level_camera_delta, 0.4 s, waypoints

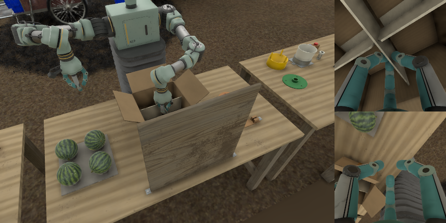R -427 613 744, 0 100 1, -40 -1 92, 28, tips 0 -22 147, 19 11 147, -19 11 146. L -35 827 778, 5 100 2, 92 -5 39, 3, tips 0 11 147, 6 -5 146, -7 -5 146. Base. Camera 921, -2 73 68, 100 2 0

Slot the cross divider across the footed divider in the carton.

R500500500500500500501t500499500i500501499m500501500 L500500500500500500523t500512499i512494500m489494500 B500500500
